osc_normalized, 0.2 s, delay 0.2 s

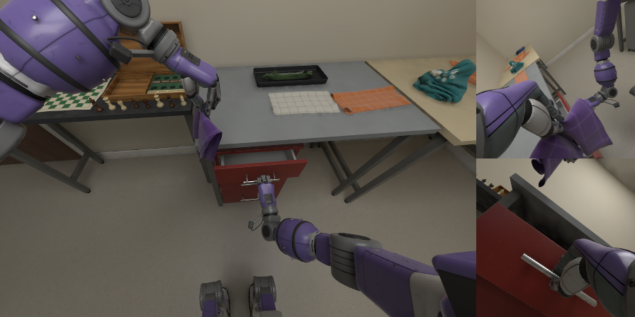R 499 -133 601, 85 0 -53, 53 0 85, 0, tips 15 42 123, 19 54 124, 5 52 125, -12 57 121. L 524 48 992, 0 0 -100, 7 100 0, 0, tips 15 -38 125, 23 -51 126, 5 -51 126, -13 -47 122. Base. Head -5 55. Camera 172 -6 1260, 57 -5 -82, -9 -100 0

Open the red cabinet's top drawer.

[-0.112, 0.001, -0.005, 0.000, 0.000, 0.000, 1.00, 0.000, 0.000, 0.000, 0.000, -0.009, 0.001, 0.000, 0.000, 0.000, 0.000, 0.000, 0.000, 0.000, 0.000, 0.000, 0.000, 0.000, 0.000, 1.00, 0.000, 0.000, 0.000, 0.000, 0.000, 0.000, 0.000, 0.000, 0.000, 0.000, 0.000, 0.000, 0.000, 0.000, 0.000, 0.000, 0.000]
